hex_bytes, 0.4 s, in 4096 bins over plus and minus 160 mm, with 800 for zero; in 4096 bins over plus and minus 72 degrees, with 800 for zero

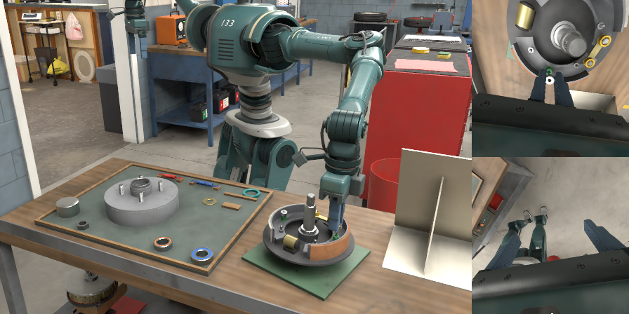R -358 256 1597, 0 100 0, -51 0 86, 110. L 206 469 768, 0 100 0, 51 0 86, 15. Base. Camera 1444, 0 39 92, 100 0 0

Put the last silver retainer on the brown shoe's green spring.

80080080080080080000080B7E9842800800800FF1800800800
